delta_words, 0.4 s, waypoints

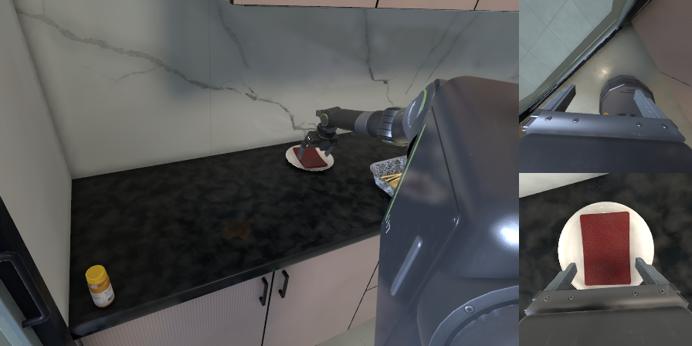R 268 643 1071, -10 94 33, 96 0 29, 110. L -165 758 125, 0 100 0, 34 0 94, 110. Camera 1512, 4 57 82, 100 -8 0

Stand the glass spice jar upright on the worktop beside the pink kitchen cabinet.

R left 44 up 40 near 50 ccw 10 tipleft 1 close 33 L near 1
